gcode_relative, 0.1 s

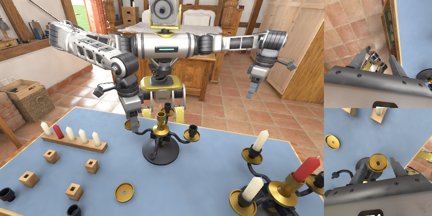R 471 -174 129, 0 -1 -100, -95 -32 0, 67. L 371 340 166, 0 0 -100, 66 -75 0, 67. Base. Camera 889 -120 488, -80 10 -59, 12 99 1

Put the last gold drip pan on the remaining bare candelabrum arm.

T1 G91 G1 X5.5 Y-0.8 Z10.1 A1.1 B0.2 C-2.0 S66.9
